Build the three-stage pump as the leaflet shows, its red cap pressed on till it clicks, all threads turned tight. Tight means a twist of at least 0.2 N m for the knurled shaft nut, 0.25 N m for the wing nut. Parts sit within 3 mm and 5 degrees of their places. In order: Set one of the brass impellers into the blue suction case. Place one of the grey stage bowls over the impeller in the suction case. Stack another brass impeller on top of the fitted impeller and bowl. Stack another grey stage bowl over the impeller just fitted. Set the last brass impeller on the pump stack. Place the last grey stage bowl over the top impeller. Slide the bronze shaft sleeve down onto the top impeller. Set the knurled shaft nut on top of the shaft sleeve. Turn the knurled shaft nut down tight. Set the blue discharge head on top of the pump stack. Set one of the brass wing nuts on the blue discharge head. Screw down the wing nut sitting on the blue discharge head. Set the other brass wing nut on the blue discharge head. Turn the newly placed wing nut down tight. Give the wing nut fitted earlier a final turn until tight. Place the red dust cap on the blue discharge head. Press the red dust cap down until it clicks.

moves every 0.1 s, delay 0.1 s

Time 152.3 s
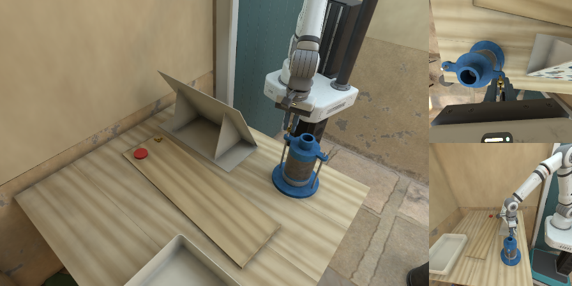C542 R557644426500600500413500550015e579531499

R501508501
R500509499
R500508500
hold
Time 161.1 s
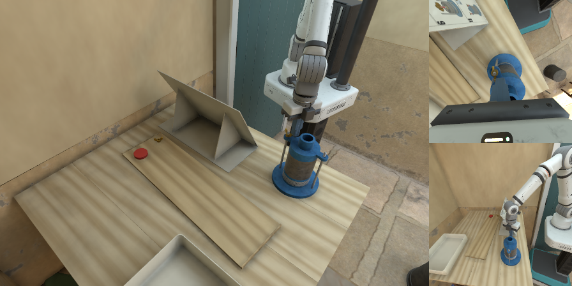C542 R561645423500600500594500534000e581532497

R488495508
R489498508
hold
R498500502
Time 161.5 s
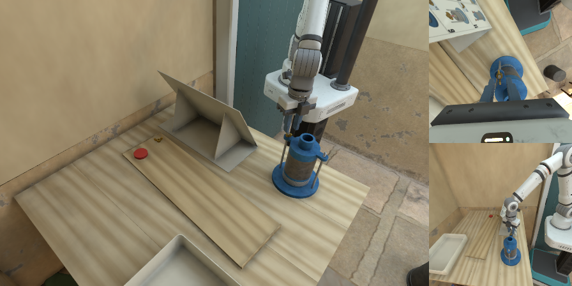C542 R558643425500600500594500534030e580531500

hold
hold
hold
R487496497500506500500
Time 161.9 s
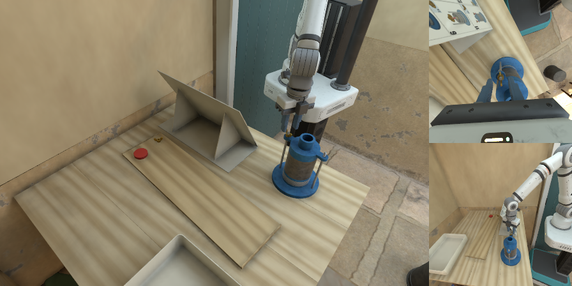C542 R557643426500600500594500534034e580531500

R472493494500512500500
R456495490500518500500
R447500488500522500500
R442503487500526500500
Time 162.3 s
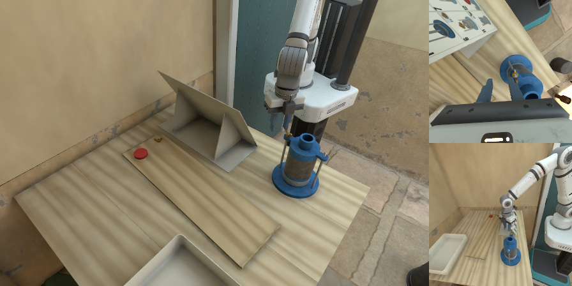C542 R545641423500600500599500517034e576532498

R441505488500527500500
R441507492500528500500
R441509495500529500500
R442511502500532501500
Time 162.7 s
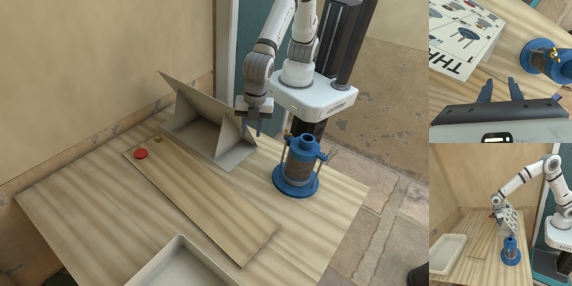C542 R522643419501600500598499479034e564539491

R442512509500535501500
R444513517500539500500
R446514521500541500500
R447517522500541500500
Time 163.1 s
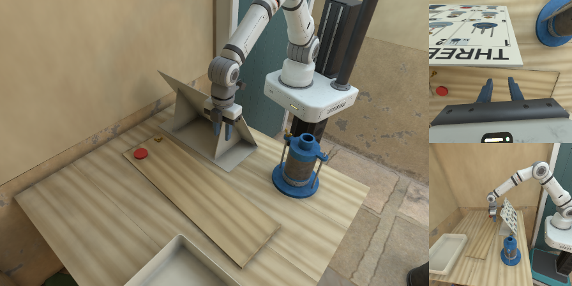C542 R499648423501600500575500434034e552546488

R447518520500539501500
R447520521500535501500
R449521522500530500500
R451523525500524500500
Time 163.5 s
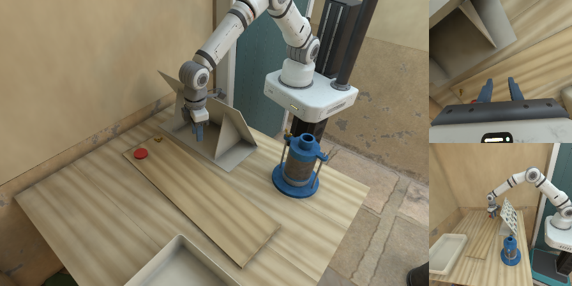C542 R478656432500600500533500406034e539553489

R453524527500518500500
R455526530500513501500
R458527532500510501500
R460527534500507501500
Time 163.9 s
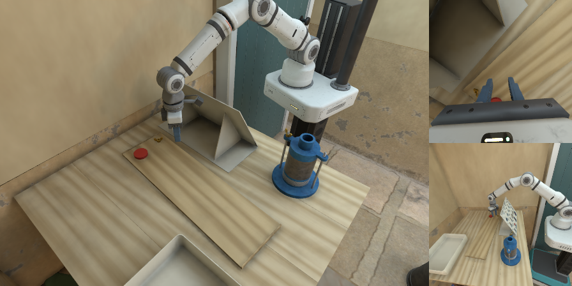C542 R459666443500600500509500400034e527563492

R461528536500505500500
R462528537500503500500
R464527536500502501500
R472522530500501501500
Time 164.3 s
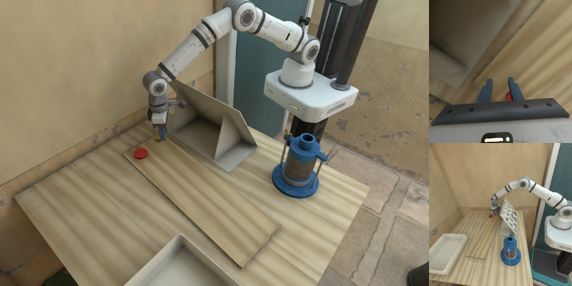C542 R444677457501600500503500400034e516573497

R480516522
R490508512
hold
hold
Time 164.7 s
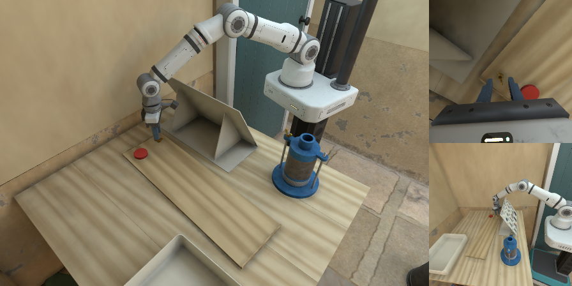C542 R437683465500600500502500400034e510579501

hold
R500500500
R500504500
R500511500
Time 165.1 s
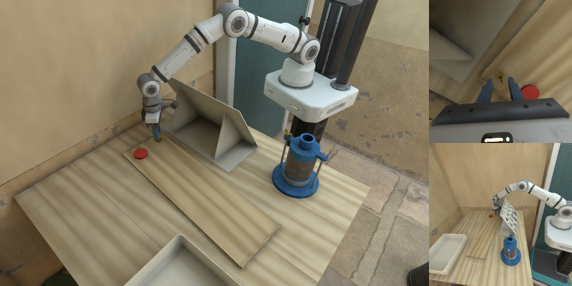C542 R437683465500600500502500400034e510579501

R500517500
R500519500
R500514500
R501507500
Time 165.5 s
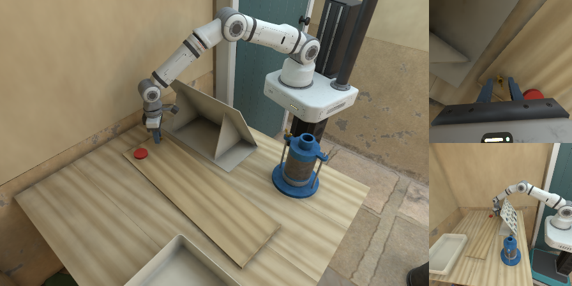C542 R437689465500600500502500400034e509583501

hold
hold
R500499500500500500466
R500500500
hold
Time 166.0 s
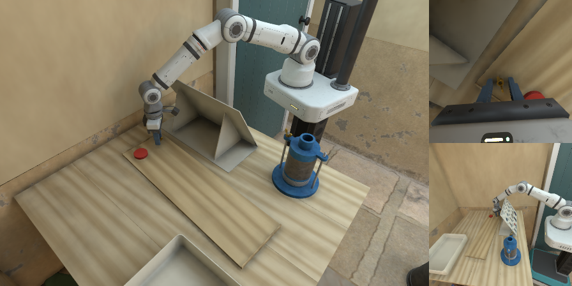C542 R437690465500600500502500400034e509584500

hold
hold
hold
hold
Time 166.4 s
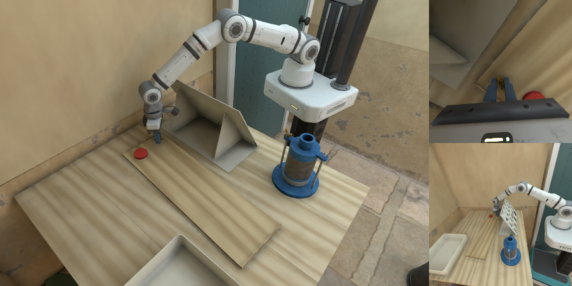C542 R437691465500600500502500400015e509584500

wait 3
R506491493
R512481485
R520470475500499500500
R526466471500498500500
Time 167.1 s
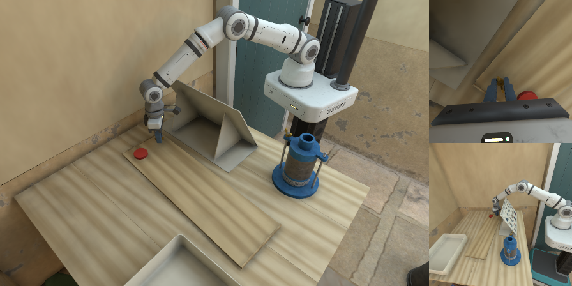C542 R440686461500600500502500400015e510581499

R531465468500497500500
R535465467500495500500
R537468468500494500500
R539470469500493499500
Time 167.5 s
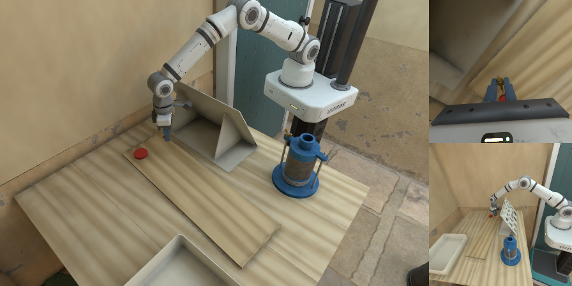C542 R452672448499600500507500400015e519570495

R541473469500492499500
R543475469500491499500
R545477470500490500500
R546479472500489500500
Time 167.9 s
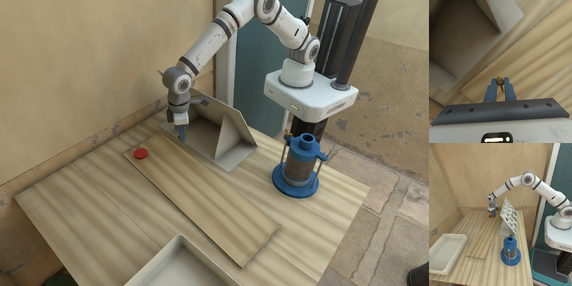C542 R468662436500600501518501402015e530561490

R547480473500488500500
R548481473500487499500
R548481473500487499500
R548482474500486499500
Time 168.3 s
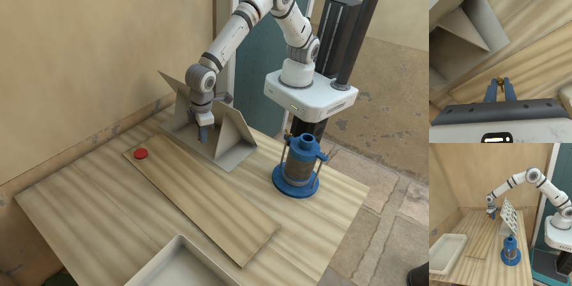C542 R487654425500600501535501406015e542553487

R549482475499486500500
R551483477499485500500
R552483479500485500500
R553486481500486500500
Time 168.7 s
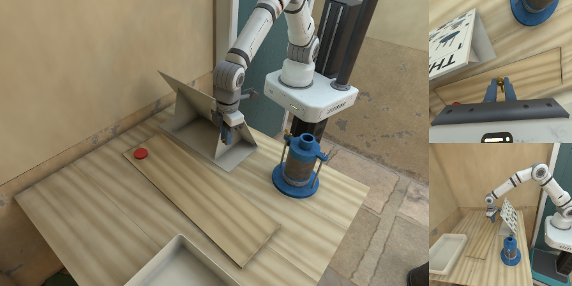C542 R507647415500600500553500415015e553548485

R554489482500487499500
R555491484500488499500
R555492485500488500500
R555494486500489500500
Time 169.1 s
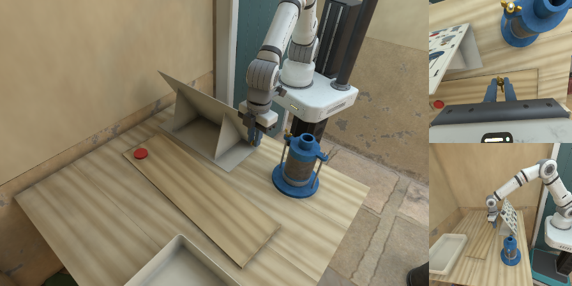C542 R528643408500600500567500426015e564544484

R556495486500489500500
R557496487500489499500
R557496488500490499500
R557497489500490499500
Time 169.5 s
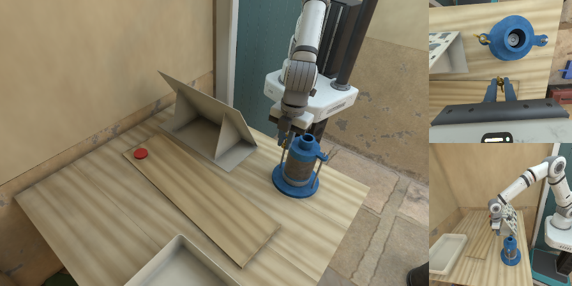C542 R551641403500600500578500437015e574541483

R556499491500491500500
R555500493500491500500
R546501496500493500500
R533501499500495499500
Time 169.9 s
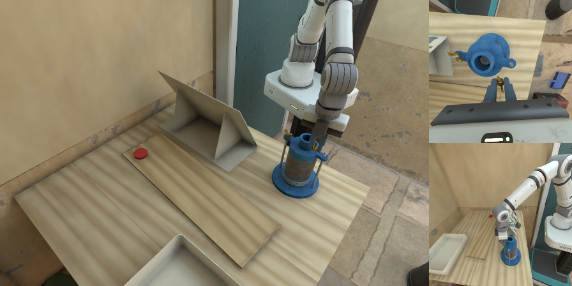C542 R573640399499600500585501447015e583540482

R517501500
R506500500
hold
hold
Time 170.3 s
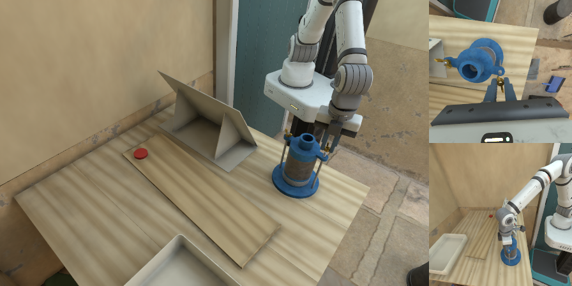C542 R579641399500600500587500450015e587540482

R502506504
R504511508
R504513507
R502510503
R500510501
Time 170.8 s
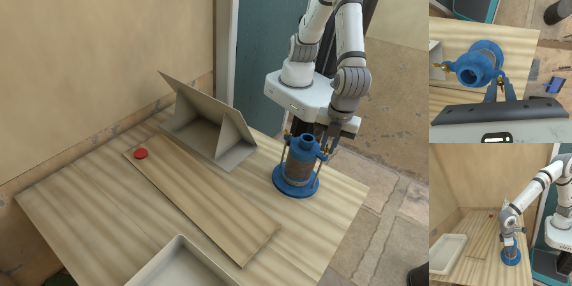C542 R581644401500600500587500450015e587540482

R500509500
R500508500
R500507499
R499505499
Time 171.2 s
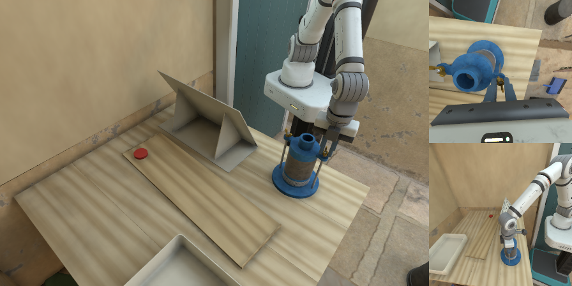C542 R581648401500600500587500450015e587541481

hold
hold
R499503499500508500500
R499502499500518500500
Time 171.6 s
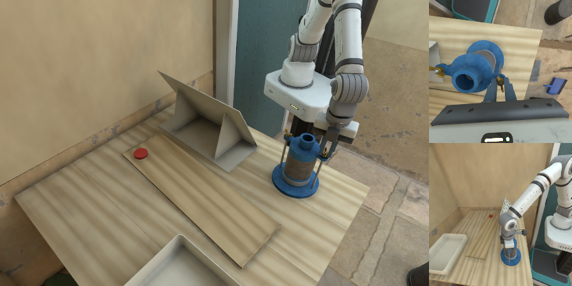C542 R581648401500600500587500450015e587541481

R499502500500535500500
R499502500500549500500
R499502500500558500500
R500502500500560500500
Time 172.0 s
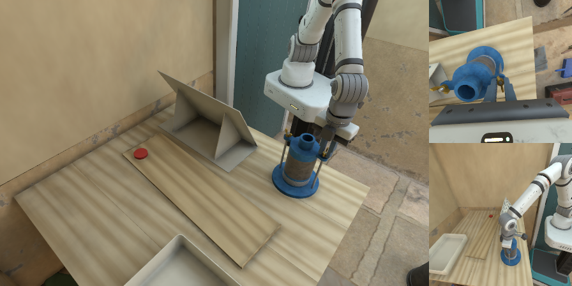C542 R581648401500600500559500419015e587541481

R500501500500560500500
R500501500500560499500
R500501500500560499500
R500500500500560499500
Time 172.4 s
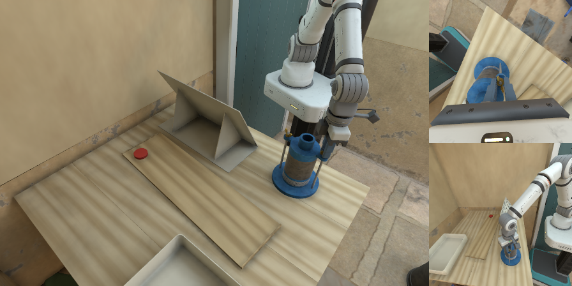C542 R581648401500600500481500402015e587541481

R500500500501560500500
R500500500501557500500
R500500500500542500500
R500500500500524500500
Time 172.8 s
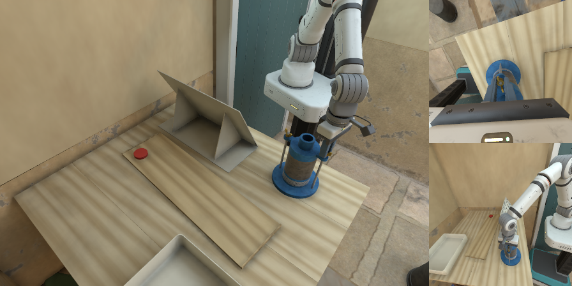C542 R581648402500600501416500446015e587541481

R500500500500510500500
hold
hold
R499500500500500500513
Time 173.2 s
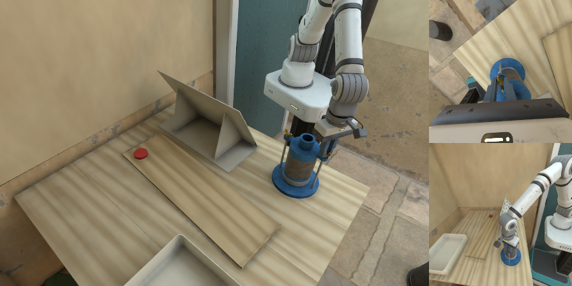C542 R581648402500600500406500466015e587541481

hold
hold
hold
hold
hold
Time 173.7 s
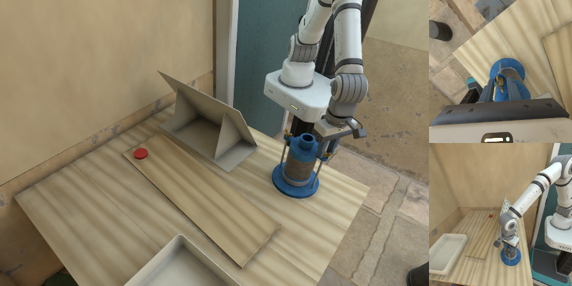C542 R580648402500600500406500466028e587541481

R501498500
R501490500
R501483500
R502485505
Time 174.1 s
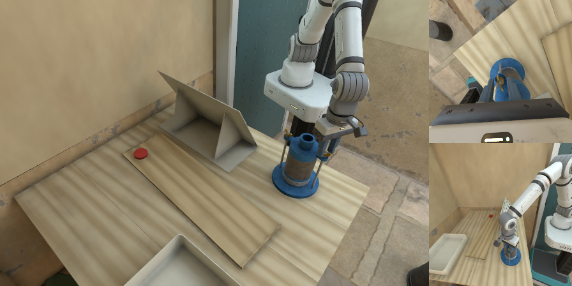C542 R581646401500600500406500466028e587540482

R503492511500500500472
R505498514
R505501512
R507505505
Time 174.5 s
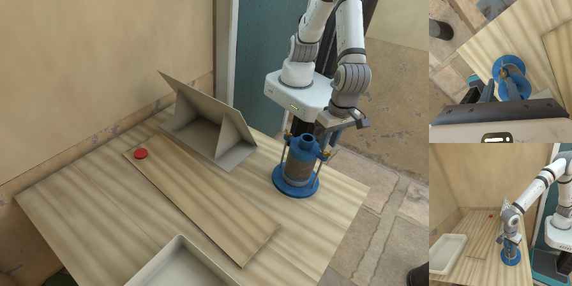C542 R582643405500600500406500466022e588538486

R508509499500499500500
R509507492500495500500
R508504487500491500500
R504501480500487500500
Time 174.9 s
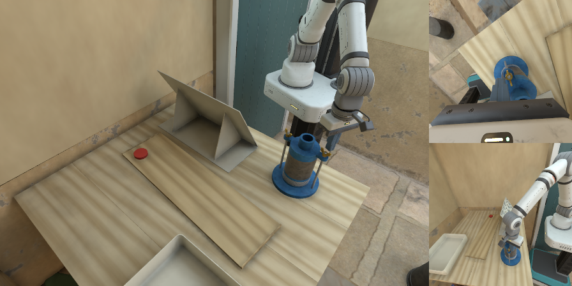C542 R585646404500600500408500462000e589538485

R498501477500484500500
R487500479500482500500
R478500487499482500500
R473500499499482500500
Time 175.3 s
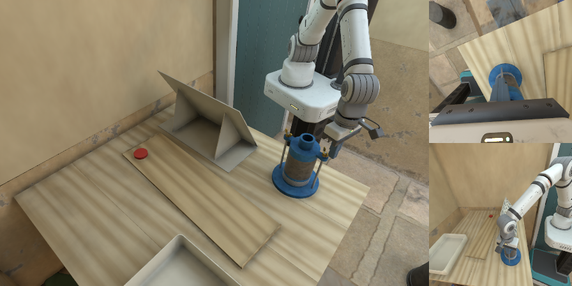C542 R583646396500600501418500443000e589542479

R475501512500482500500
R485500523500481500500
R496500528500481500500
R511499524500482500500
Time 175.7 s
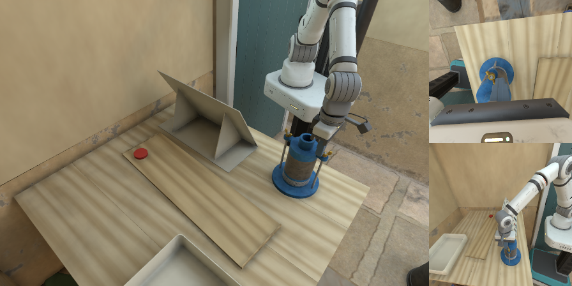C542 R575646401500600500435500424000e585541481

R522500517500482500500
R527500505500482500500
R526500493500481500500
R518500480501482500500
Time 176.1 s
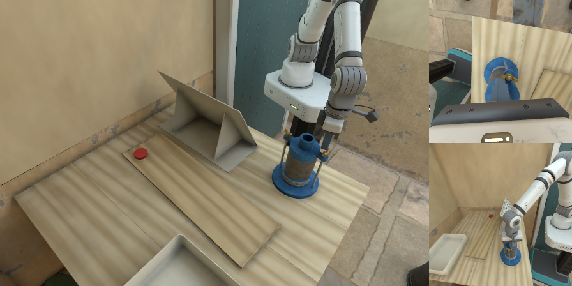C542 R583646406500600500456500410000e588537486

R508500473500482500500
R493500474500482500500
R482500480499481500500
R475500492500482500500
